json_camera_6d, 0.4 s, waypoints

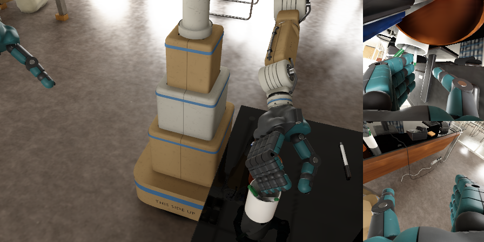R -448 -88 833, 33 94 -8, -85 26 -47, 156, tips 0 -96 181, 43 93 184, 14 93 184, -14 93 184, -43 93 184. L 246 139 737, 1 95 -31, 97 7 24, 49, tips 0 39 181, 43 -36 183, 14 -36 183, -14 -36 183, -43 -36 183. Camera 744, 0 -74 -68
{"right": {"position": [-0.448, -0.088, 0.833], "rotation": [0.416, -0.224, -0.881, -0.847, 0.258, -0.466], "gripper": 0.156, "thumb": [0.000, -0.096, 0.181], "index": [0.043, 0.093, 0.184], "middle": [0.014, 0.093, 0.184], "ring": [-0.014, 0.093, 0.184], "little": [-0.043, 0.093, 0.184]}, "left": {"position": [0.246, 0.139, 0.737], "rotation": [-0.244, 0.305, 0.920, 0.970, 0.066, 0.236], "gripper": 0.049, "thumb": [0.000, 0.039, 0.181], "index": [0.043, -0.036, 0.183], "middle": [0.014, -0.036, 0.183], "ring": [-0.014, -0.036, 0.183], "little": [-0.043, -0.036, 0.183]}}

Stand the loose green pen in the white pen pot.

{"right": {"position": [-0.447, -0.088, 0.833], "rotation": [0.417, -0.224, -0.881, -0.847, 0.257, -0.466], "gripper": 0.156, "thumb": [0.000, -0.096, 0.181], "index": [0.043, 0.093, 0.184], "middle": [0.014, 0.093, 0.184], "ring": [-0.014, 0.093, 0.184], "little": [-0.043, 0.093, 0.184]}, "left": {"position": [0.247, 0.088, 0.721], "rotation": [-0.271, 0.371, 0.888, 0.963, 0.117, 0.245], "gripper": 0.056, "thumb": [0.000, 0.043, 0.181], "index": [0.043, -0.039, 0.183], "middle": [0.014, -0.039, 0.183], "ring": [-0.014, -0.039, 0.183], "little": [-0.043, -0.039, 0.183]}}
